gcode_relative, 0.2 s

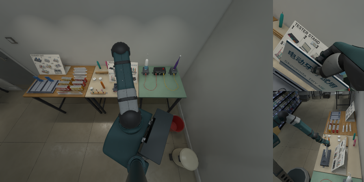R 467 -520 331, 12 5 -99, 44 -90 1, 0, tips 15 39 125, 23 55 126, 7 54 125. Base. Head -64 57. Camera -28 110 1098, 24 -48 -84, -90 -44 0

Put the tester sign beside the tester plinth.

G91 G1 X0.7 Y0.2 Z-4.8 A0.0 B0.0 C0.0 S0.0
